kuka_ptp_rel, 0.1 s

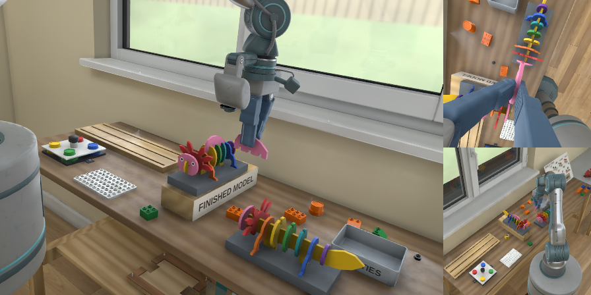R joints 36 34 97 1 49 -133, 493 -333 236, 0 1 -100, -99 -12 0, 5. Torso joints 202. Base. Camera -80 -763 481, 70 62 -35, 69 -72 10

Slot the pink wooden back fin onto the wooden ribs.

PTP_REL {A1 1.88, A2 2.34, A3 -2.94, A4 0.08, A5 0.71, A6 -2.42}
GRIP(0.0)
